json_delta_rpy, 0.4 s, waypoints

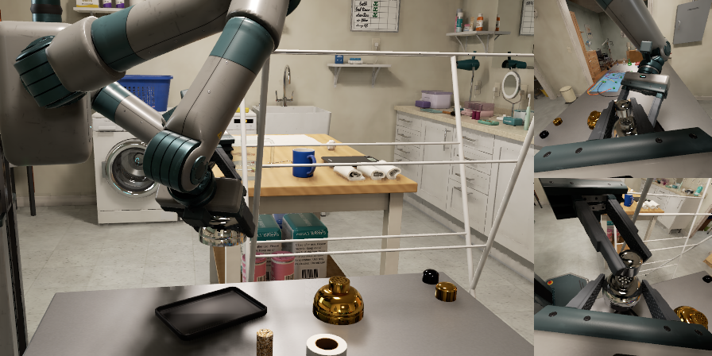R 348 -435 122, 42 67 -61, 85 -53 0, 84. L 345 -441 205, 11 -95 -29, -99 -12 0, 35. Camera 133 -1308 418, 31 92 -22, 95 -32 1

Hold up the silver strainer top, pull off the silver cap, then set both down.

{"right": {"position": {"x": -0.1, "y": 0.0, "z": 0.3}, "rotation": {"roll": 0.0, "pitch": 0.1, "yaw": 0.3}, "grip": 0.58}, "left": {"position": {"x": -0.4, "y": 0.0, "z": 4.6}, "rotation": {"roll": -0.1, "pitch": 0.1, "yaw": 0.1}, "grip": 0.20}}
